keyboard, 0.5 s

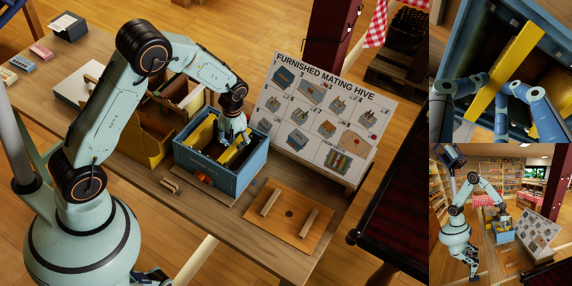R 62 1131 912, 4 100 -2, -83 4 55, 13, tips 0 -25 146, 2 7 145, -9 7 142. Base. Camera 1284, 0 78 63, 100 0 0

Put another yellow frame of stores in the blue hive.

> a1 f9 s1 q1 x13 thumb 0 1 -1 index 1 -1 0
